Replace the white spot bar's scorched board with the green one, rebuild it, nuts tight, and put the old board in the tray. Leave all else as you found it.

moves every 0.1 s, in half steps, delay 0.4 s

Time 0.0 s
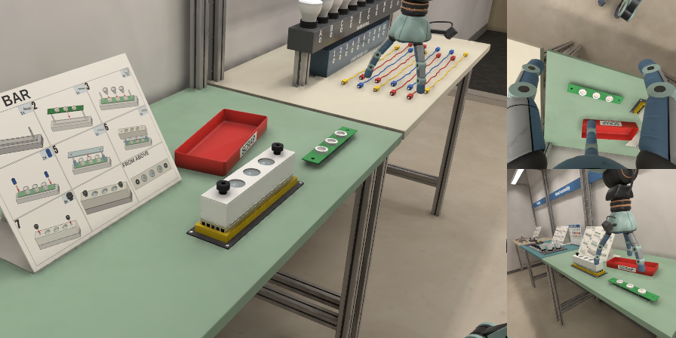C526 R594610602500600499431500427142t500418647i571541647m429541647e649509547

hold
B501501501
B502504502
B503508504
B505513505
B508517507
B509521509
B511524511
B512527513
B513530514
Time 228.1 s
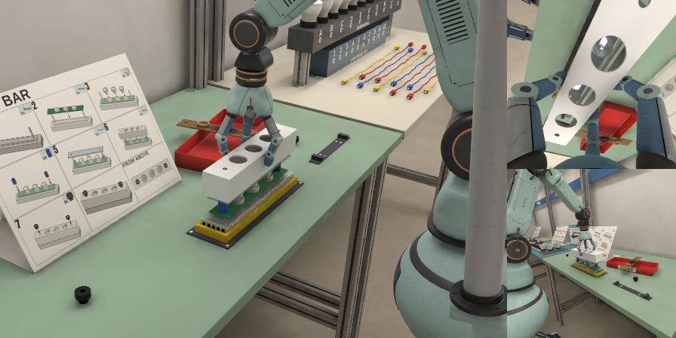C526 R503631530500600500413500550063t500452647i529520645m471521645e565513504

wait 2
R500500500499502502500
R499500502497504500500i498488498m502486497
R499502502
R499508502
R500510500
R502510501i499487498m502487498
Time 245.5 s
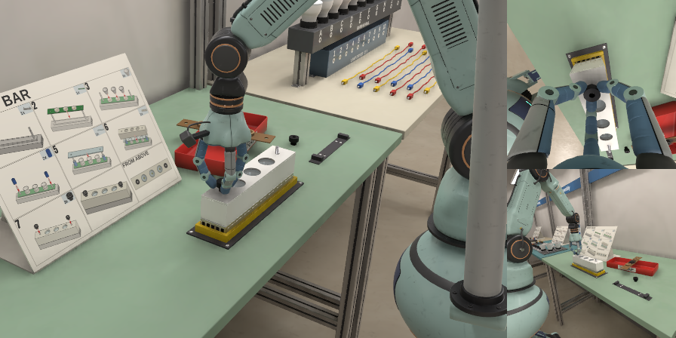C526 R492635505500600500483500598019t500484646i515509646m484509646e557515498

R504502501500610500500
R504500501500608500500
R504502501500600500500
R503502500500564500500
R503500500500524500500
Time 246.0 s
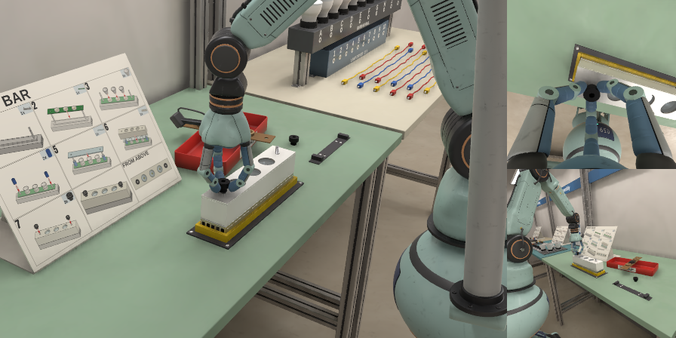C526 R492635505500600500575500566019t500483646i515509646m484509646e557515498

hold
hold
R503502500498502499500t499509496i488496495m513493494
R503502500498504499500t500503499i496498498m504498498
R503500500501500498500t500499500i501501500m499500500
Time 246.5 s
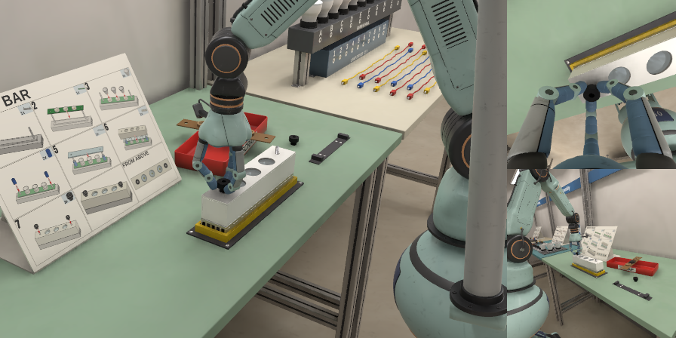C526 R492635505499600500599501512019t500483646i515509646m484509646e557515498

R504502498501488498500t500497500i503502500m497501500
R503502500500448500500t500496500i503503500m497502500
R503500500500410500500m497502500
R501500498500392500500t500499499i501501500m499501500
R500500500500388500500t500499499
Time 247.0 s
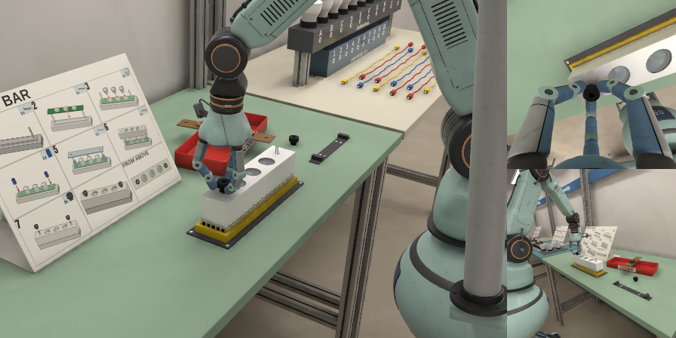C526 R492635505500600500599500512022t500482647i516509646m483509646e557515498

R499500502500388500500t500499500i501500500m500501500
R500500500501390498500t500498500
R500500500501390498500t500499501i502500501
R500500500500388500500
R500500500500390500500t500499500m499501500
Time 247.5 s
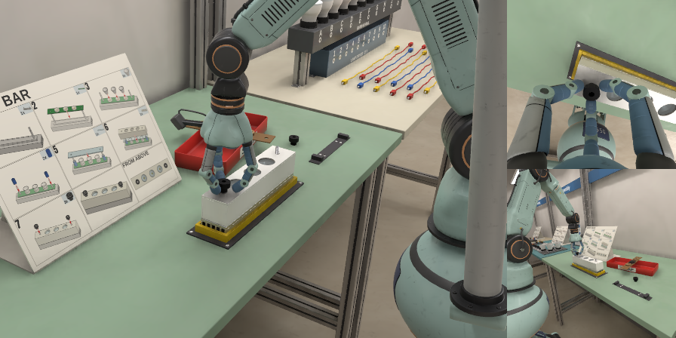C526 R492635505500600500555500583028t500478646i519512646m480511646e557515498

R500500500500390500500
R500500500500388500500
R500500500500388500500
R500500500501390498500
R500500500501390498500
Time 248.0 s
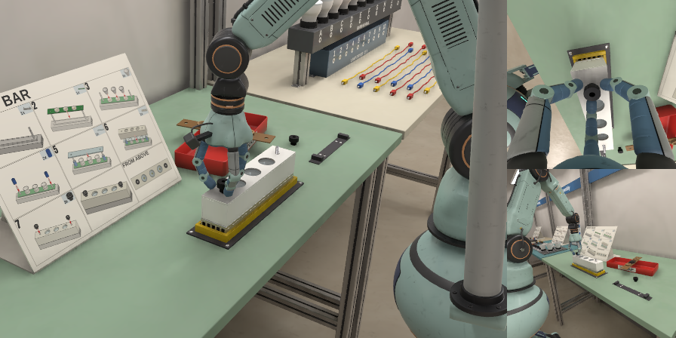C526 R493635505500600500456500590031t500476646i521512647m480512646e557515498

R498500499500388500500
R500500500500388500500
R500500500501388498500
R500500500501388498500
R500500500500390500500
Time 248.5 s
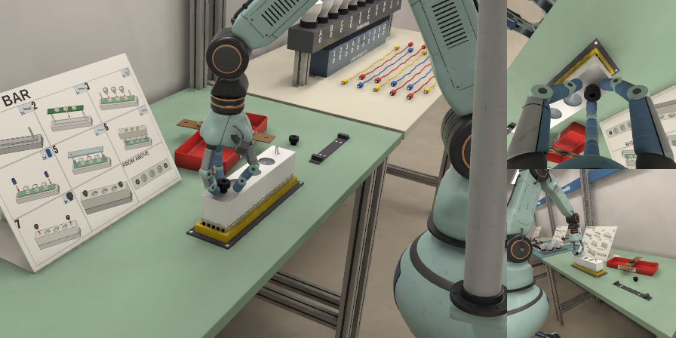C526 R492635505500600500400500508032t500476646i521512647m479512646e557515498

R500500500500390500500
R500500500501388498500
R500500500501388498500
R500500500500388500500
R500500500500388500500
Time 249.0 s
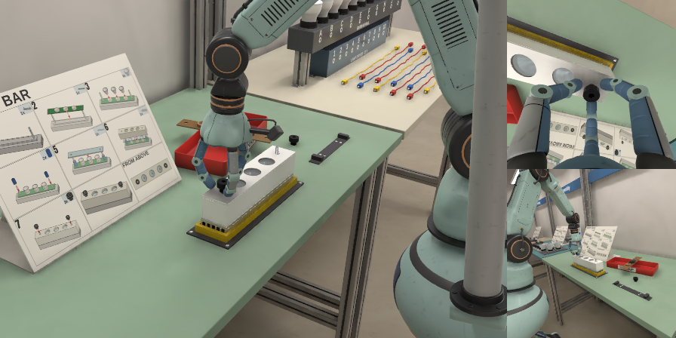C526 R492635505500600500443500418032t500476646i521512647m479512646e557515498

R500500500500388500500
R500500500500390500500
R500500500500388500500
R500500500502396501500t500505501i494497500m504497501
R500500500502436501500t500511501i489494500m510494501
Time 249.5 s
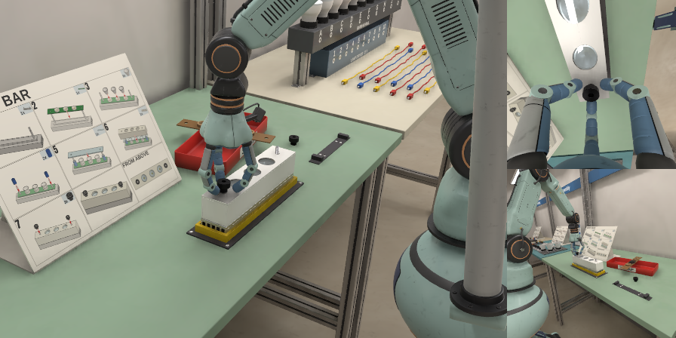C526 R492635505500600500542500409032t500476646i521512647m479512646e557515498

R500500500500486500500t500511500m510494500
R500500500500544500500t500502498i497499498m503499498
R502502501500588500500t500505495i492496494m507496494
R502502501500608500500t500510493i486492490m513492490
R500500500500612500500t500513494i485491491m515490491
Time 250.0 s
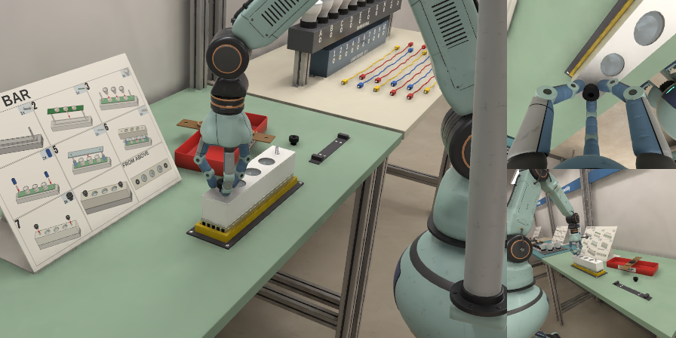C526 R492635505500600500595500467022t500481648i516509648m483510648e557515498

R500498500499610502500t500512495i486492492
R500498500499612502500t500511495m514491492
R500498500500612500500
R500498500500612500500
R502498501499612502500
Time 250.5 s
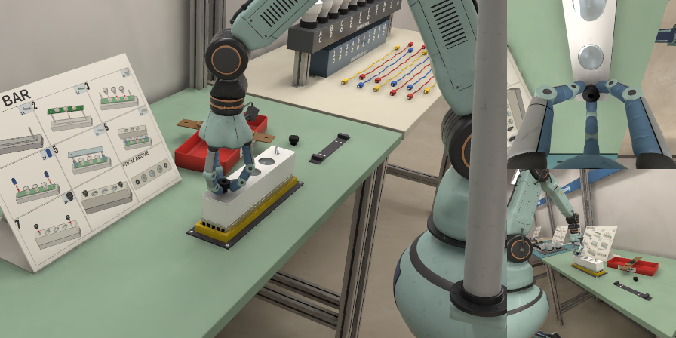C526 R492636505500600500538500407020t500482646i515508646m484509646e557516498

R502498501499610502500
R502498501499610502500
R502498501500610500500
R502498501498612499500
R500498500499614502500
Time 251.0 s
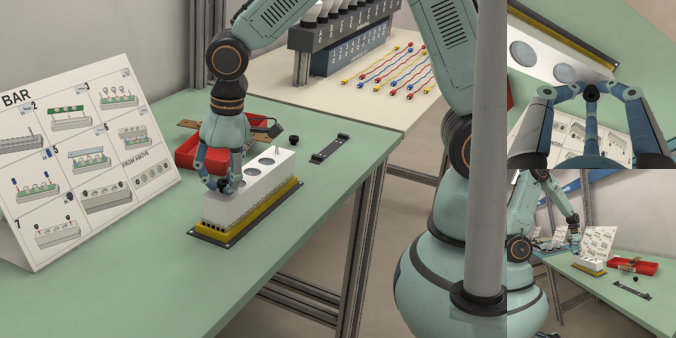C526 R492636505500600500439500421019t500482646i515509646m484509646e557515498

R502498501499612502500
R502498501500612500500
R502498501500610500500
R500498500500612500500i485491491
R500498500499610502500
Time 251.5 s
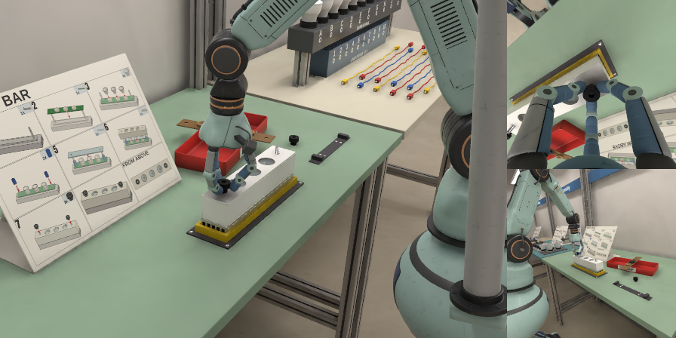C526 R492636505500600500401500512019t500482646i515509646m484509646e557516498

R502498501499612502500
R502498501500612500500
R500498500500612500500
R501498498500612500500
R501498498500612500500
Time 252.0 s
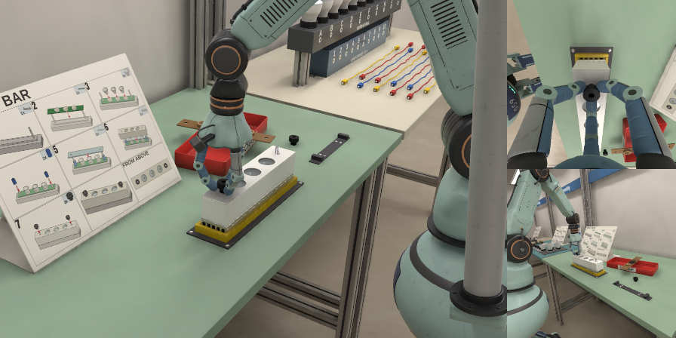C526 R492636505500600500460500592019t500482646i515508646m485509646e557516498

R500498500500610500500
R500498500500610500500
R500498500502610501500
R500498500502604501500
R500498500499564502500
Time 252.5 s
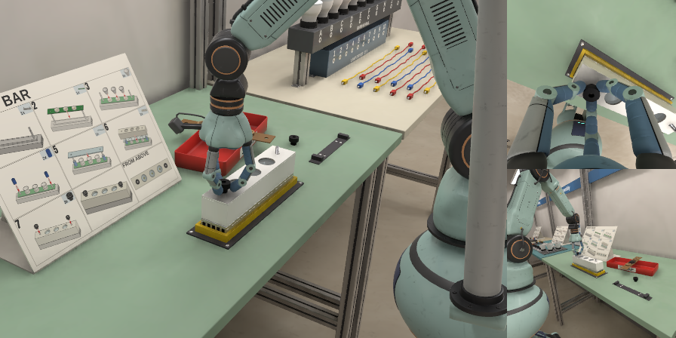C526 R492636505500600500559500581019t500482646i515508646m485509646e557516498

R502498501500522500500
R502498501500504500500
R500498500m513493493
hold
hold
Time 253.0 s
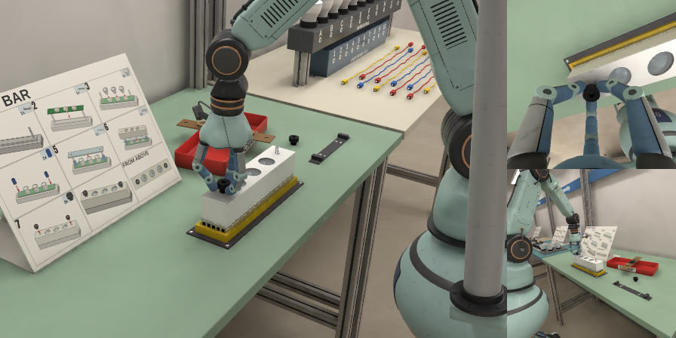C526 R492636505500600500599500514019t500482646i515508646m485509646e557516498

hold
hold
R500496500
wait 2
R500496500500504500500t500508497i488494494m510494495
R500496500500506500500t500503499i496498498m503498498
R500496500500502500500t500499500i501501500m499500500
R500498500500488500500t500497500i503502500m497501500
R500498500500450500500m498501500
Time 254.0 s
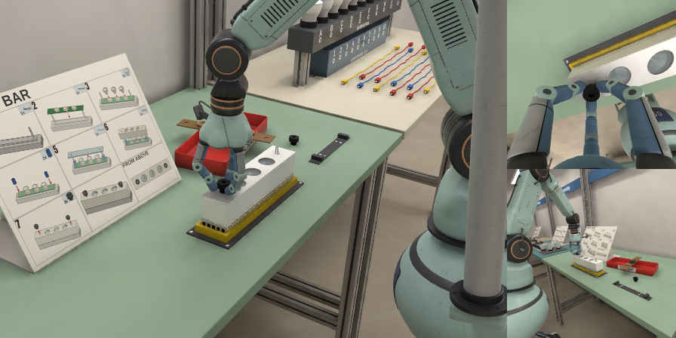C526 R492636505500600500599500513019t500482646i515508646m485509646e557516498

R500498500501410498500
R502500501501394498500
R500502500500390500500i502501500m499501500
R500500500500390500500t500499500m498501500
R500500500500390500500t500498500i502501500m498502500
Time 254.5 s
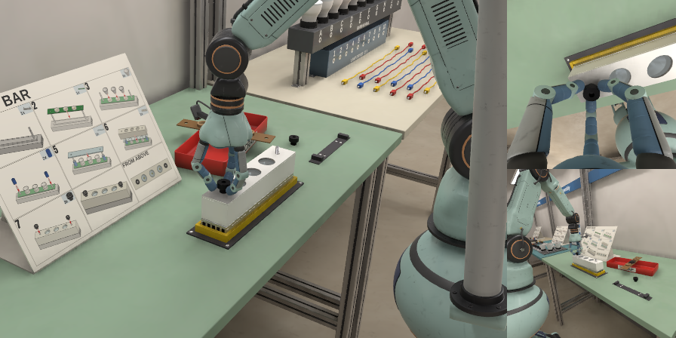C526 R492635505500600500596500527025t500479646i518510646m482510646e557515498

R501500498500390500500
R500500500501388498500i501501501
R500500500501388498500
R500500500500388500500
R500500500500388500500
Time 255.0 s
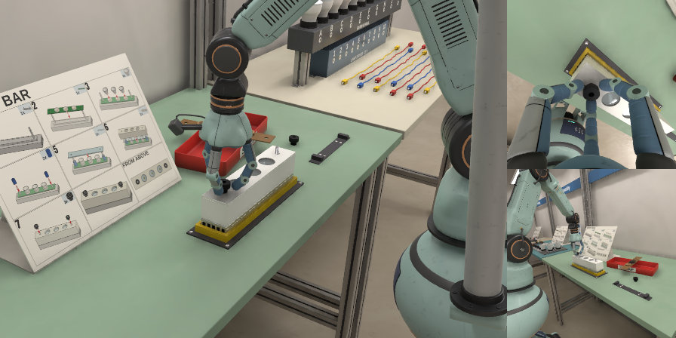C526 R492635505500600500527500596029t500477646i520511646m480511646e557515498

R500500500501388498500
R500500500501390498500
R500500500500388500500
R500500500500388500500
R500498500501390498500
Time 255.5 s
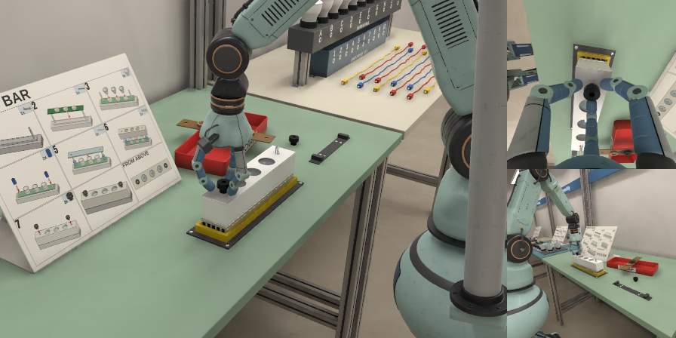C526 R492635505500600500430500571032t500476646i521512647m480512646e557515498

R500498500501390498500
R500500500501388498500
R500500500500390500500
R500500500500388500500
R500500500501390498500
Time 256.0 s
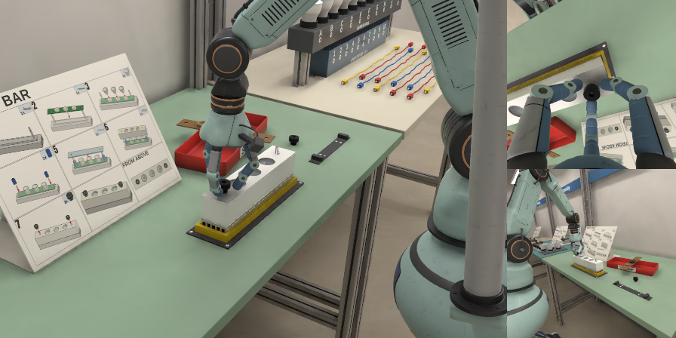C526 R492635505500600500403500477032t500476646i521512647m480512646e557515498

R500500500501388498500
R500500500500386500500
R500500500500388500500
R502500501501390498500
R500500500501390498500
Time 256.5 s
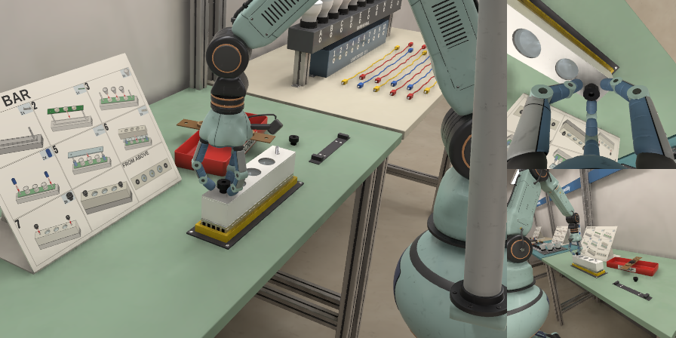C526 R492635505500600500471500404032t500476646i521512647m480512646e557515498

R500500500500390500500
R500500500500396500500t500505501i494497500m504497501
R500500500500434500500t500511501i489494500m509494501
R500500500500486500500t500511500m510494500
R500500500500544500500t500502499i497498498m503499498
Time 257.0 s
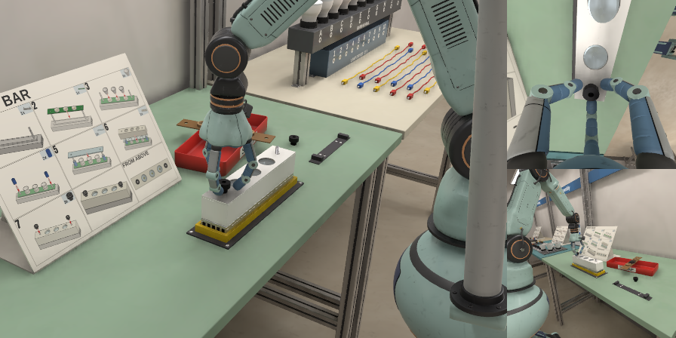C526 R492635505501600500568500427032t500476646i521512647m480512646e557515498

R500500500500588500500t500505496i491495494m507496495
R500502500499608502500t500510493i485491490m513491491
R500500500499612502500t500513493i483491490m515490491
R500498500500614500500t500512494i484491491
R500498500500610500500
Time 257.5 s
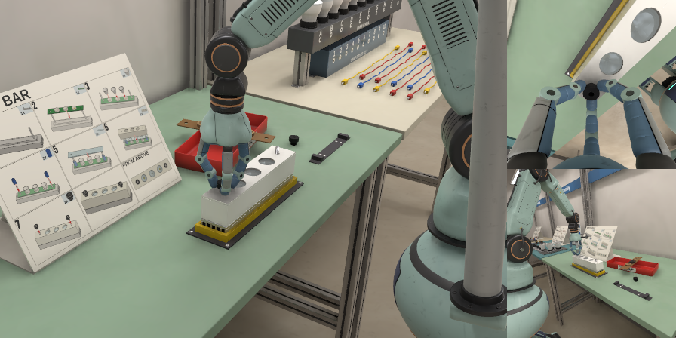C526 R492635505500600500589500455021t500482648i516509649m484510648e557515498

R500498500500612500500i485491491m513489491
R500498500500612500500m513489492
R500498500500610500500
R502498501499612502500
R502498501499612502500
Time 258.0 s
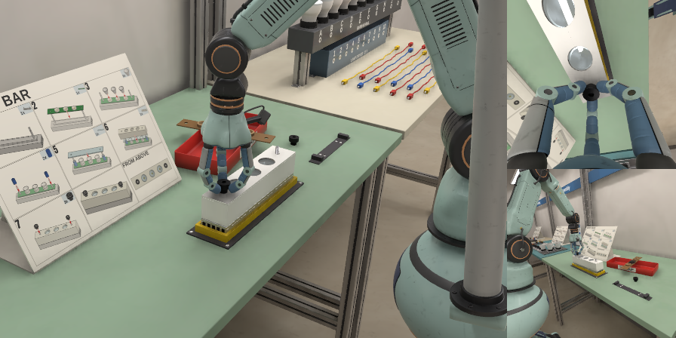C526 R492635505500600500508500400019t500482646i515509646m485510646e557515498

R502498501500612500500
R502498501500612500500
R502498501500610500500
R502498501499610502500
R502498501499610502500
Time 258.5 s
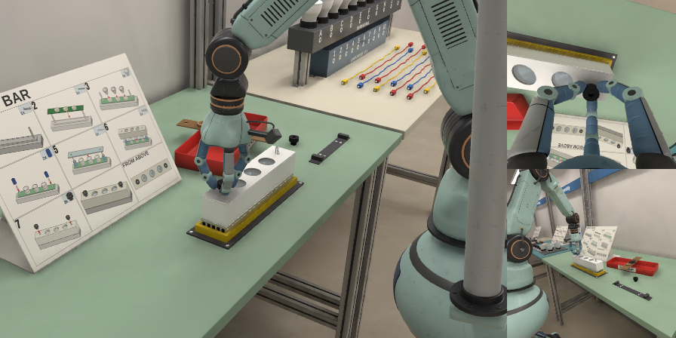C526 R492636505500600500418500443019t500482646i515509646m485510646e557515498

R502498501500610500500m512488492
R502498501500612500500
R503498500499610502500
R503498500499610502500
R503498500500614500500
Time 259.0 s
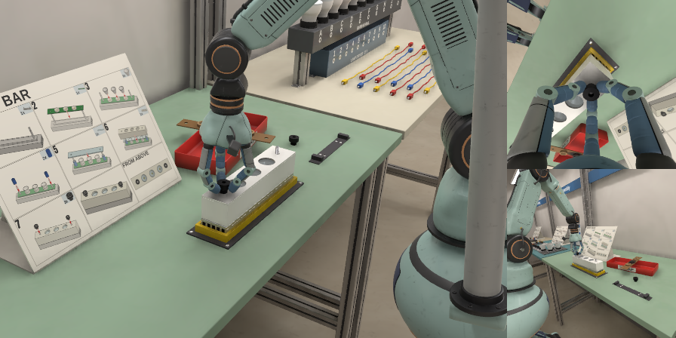C526 R492636505500600500409500541019t500482646i515509646m485510646e557515498

R503498500500612500500
R503498500500610500500
R501498498499612502500
R501498498499612502500
R501498498500612500500
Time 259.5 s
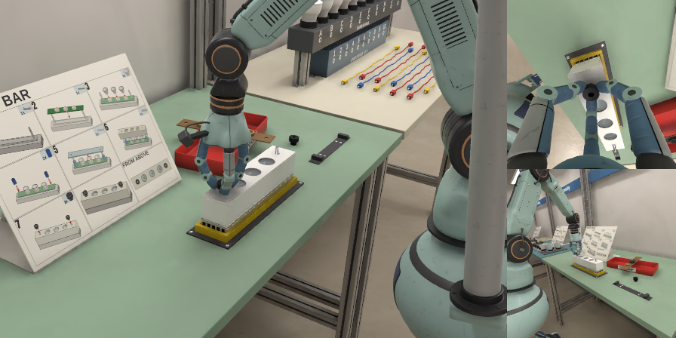C526 R492636505500600500490500600019t500482646i515509646m485509646e557516498

R501498498500610500500
R501498498500604500500
R501498498500566500500
R500498500500524500500
Rt500510495i488492493m510490493
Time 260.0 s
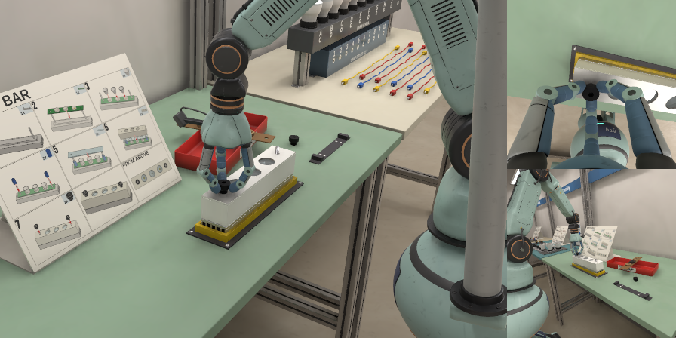C526 R492636505500600500580500559019t500482646i515508646m485509646e557516498

Rt500508496i491494495m507491495
Rt500506497i493495496m506493496
R498498499500504500500t500502499i497498499m502498499
R498498499500506500500t500499500i501501500m500501500
R498498499500500500500t500497500i502502500m498502500
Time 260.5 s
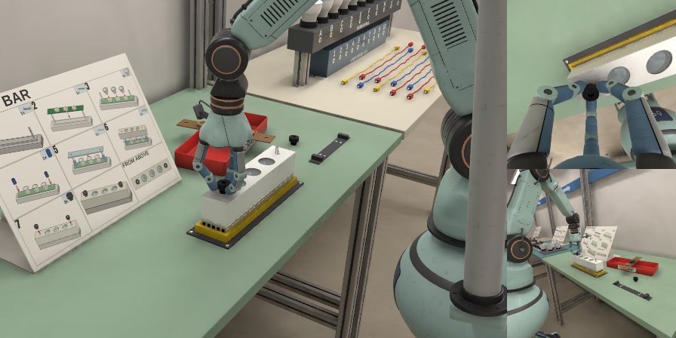C526 R492636505500600500599500513019t500482646i514508646m484509646e557516498

R500500500500488500500t500496500i503502500m497502500
R500500500500450500500
R500500500500410500500t500499500
R501500498500392500500i502501500m498500500
R501500498500390500500t500499500i502501500
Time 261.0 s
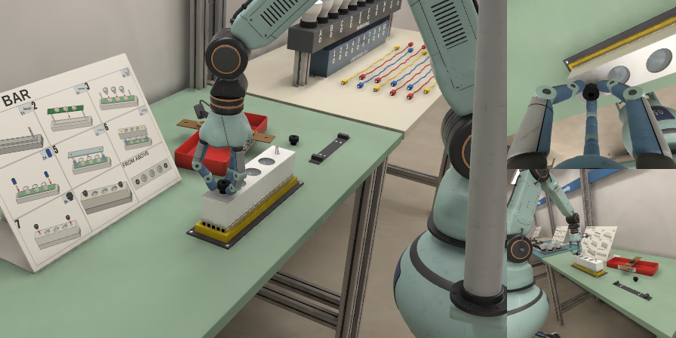C526 R492635505500600500599500511023t500480646i516510647m483510646e557516498

R500500500500390500500i502501500m499500500
R499500502500388500500
R500500500501386498500
R500500500501388498500
R500500500500388500500
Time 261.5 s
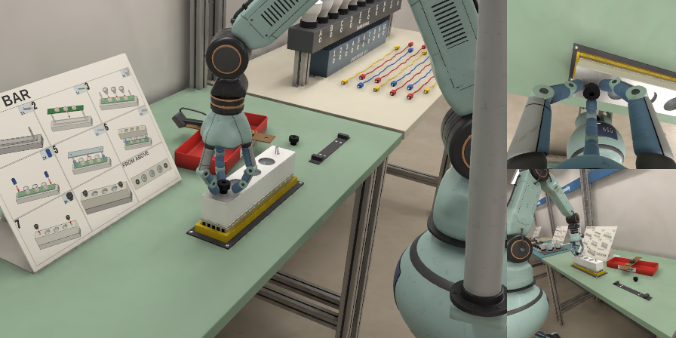C526 R492635505500600500564500577029t500477646i519511647m480511646e557515498

R502500501500390500500
R502500501500390500500
R500500500500390500500m499501500
R498500499501390498500
R500500500501388498500
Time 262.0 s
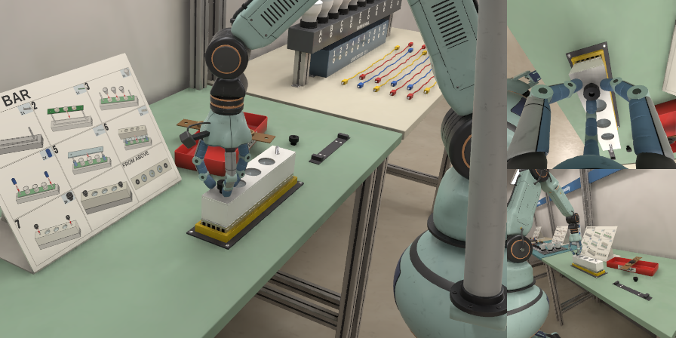C526 R492635505500600500465500594031t500476646i520512647m480511646e557515498

R500500500500388500500
R500500500500388500500
R500500500501388498500
R500500500501388498500
R500500500500388500500
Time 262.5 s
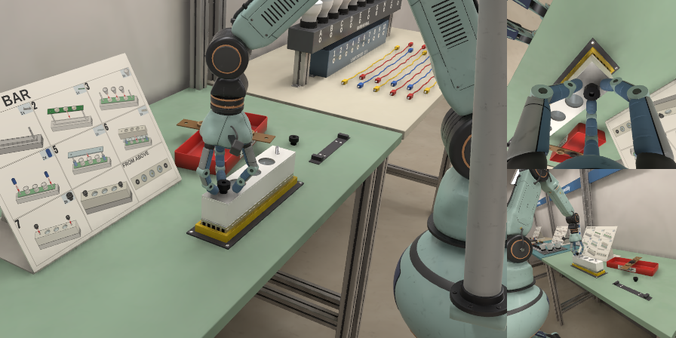C526 R492635505500600500402500518032t500476646i520512647m479512646e557515498

R500500500500390500500
R500500500501390498500
R500500500501388498500
R500500500500390500500
R500500500500388500500
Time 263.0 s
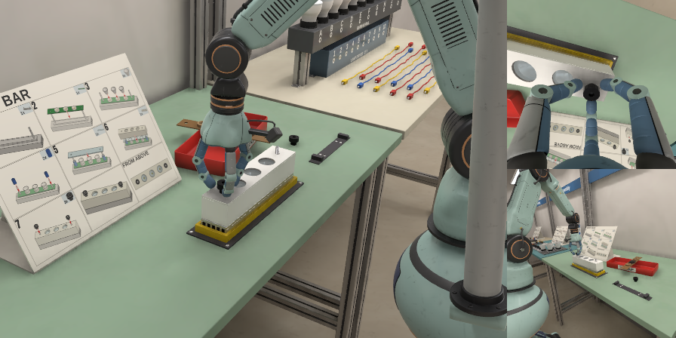C526 R492635505500600500436500423032t500476646i520512647m479512646e557515498

R500500500500390500500
R500500500500388500500
R500500500500390500500
R500500500502396501500t500505500i495497500m505497500
R500500500502436501500t500511500i489494500m510494500
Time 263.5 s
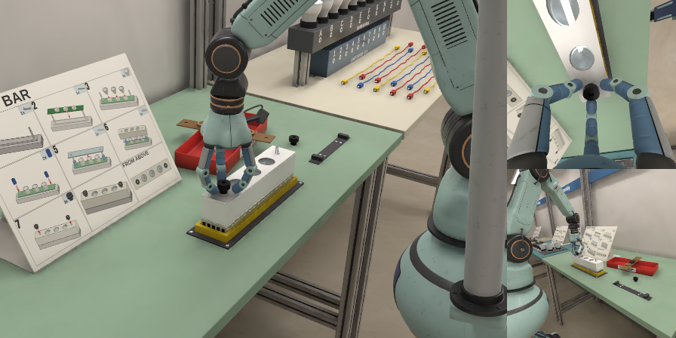C526 R492635505500600500533500405032t500476646i520512647m479512646e557515498

R500500500500486500500t500511500m510494500
R500500500500544500500t500500499i498499499m501499499
R500502500500588500500t500504496i493496494m506497495
R501502498500610500500t500508494i487493490m512492491
R500500500500610500500t500511494i484492490m514490491
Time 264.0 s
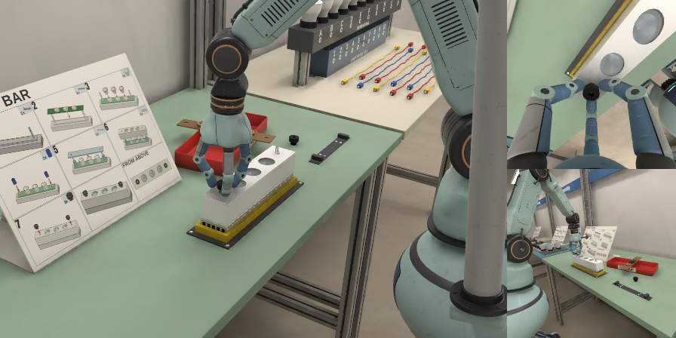C526 R492635505500600500594500467024t500480646i517510647m482510647e557515498

R500498500499610502500i485494492
R500498500499610502500t500510496
R500498500500612500500
R500498500500612500500t500509496
R499498502499612502500
